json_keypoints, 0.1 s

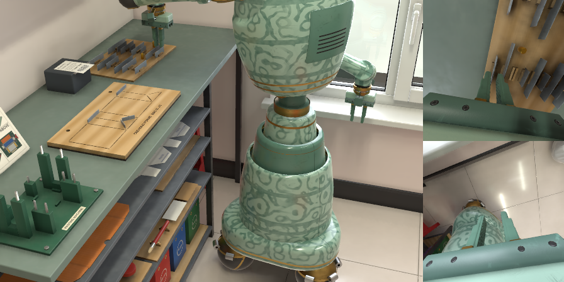R 3 -377 549, 1 1 -100, -87 -50 -1, 30. L 521 214 857, 1 -1 -100, 86 51 0, 12. Base. Camera -1242 1246 1652, 69 -50 -52, -59 -80 -2
{"right": {"points": [2.0, -378.7, 668.9, 24.6, -364.7, 549.2, -18.7, -389.7, 548.6]}, "left": {"points": [520.1, 214.9, 976.7, 534.4, 222.4, 856.7, 507.0, 206.1, 856.6]}, "base": [0.0, 0.0, 0.000]}

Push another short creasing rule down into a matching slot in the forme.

{"right": {"points": [2.0, -378.7, 668.9, 24.6, -364.6, 549.3, -18.7, -389.6, 548.6]}, "left": {"points": [519.7, 215.6, 970.9, 534.2, 223.0, 850.9, 506.8, 206.7, 850.9]}}
